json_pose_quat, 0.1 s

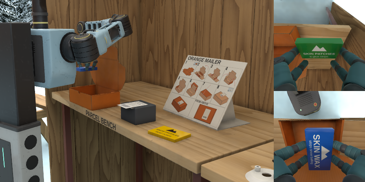R 408 99 1041, 0 0 -100, 30 95 0, 46, tips 19 -31 116, 19 32 116, -19 31 116, -19 -31 116. L 397 335 1066, 43 -15 -89, 32 95 0, 85, tips 19 50 131, 19 -51 131, -19 -36 132, -19 36 132. Base. Camera -837 -1152 1289, 79 58 -20, 59 -80 0
{"right": {"position": [0.408, 0.099, 1.041], "rotation": [0.000, 0.153, 0.988, 0.000], "gripper": 0.046, "thumb": [0.019, -0.031, 0.116], "index": [0.019, 0.032, 0.116], "middle": [-0.019, 0.031, 0.116], "ring": [-0.019, -0.031, 0.116]}, "left": {"position": [0.397, 0.335, 1.066], "rotation": [0.229, 0.157, 0.960, -0.038], "gripper": 0.085, "thumb": [0.019, 0.050, 0.131], "index": [0.019, -0.051, 0.131], "middle": [-0.019, -0.036, 0.132], "ring": [-0.019, 0.036, 0.132]}, "base": [0.000, 0.000, 0.000]}

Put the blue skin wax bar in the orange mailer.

{"right": {"position": [0.409, 0.099, 1.034], "gripper": 0.031, "thumb": [0.019, -0.023, 0.114], "index": [0.019, 0.018, 0.111], "middle": [-0.019, 0.018, 0.112], "ring": [-0.019, -0.018, 0.112]}, "left": {"position": [0.396, 0.335, 1.066], "gripper": 0.070, "thumb": [0.019, 0.041, 0.132], "index": [0.019, -0.035, 0.132]}}
